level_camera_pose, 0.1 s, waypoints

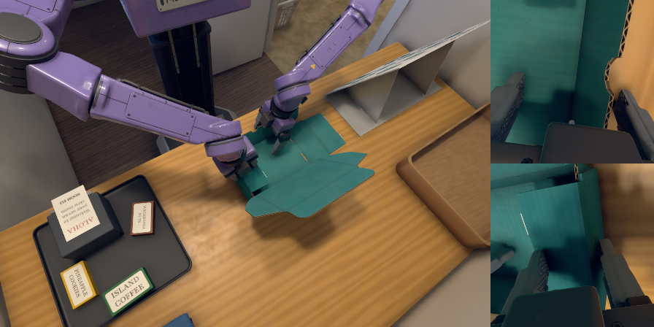R 39 649 287, 25 96 11, -82 27 -51, 54. L 116 697 417, -17 98 -11, -47 2 88, 94. Base. Camera 713, 6 90 42, 100 -7 0
R510662322525596511418527449054 L529674354483598489453502588094 B500500500

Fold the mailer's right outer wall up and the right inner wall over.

R510667321515599496415511448049 L528677354481598492454498589094 B500500501
